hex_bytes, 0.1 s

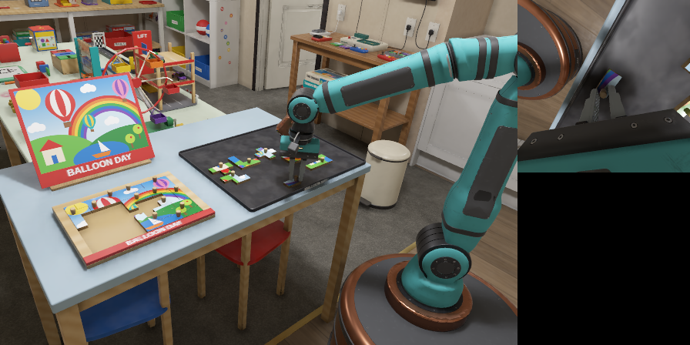R 148 611 1037, 0 100 0, -100 0 10, 18. Camera 1422, 3 50 86, 100 -6 0

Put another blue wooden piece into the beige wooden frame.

800800800800800800D68
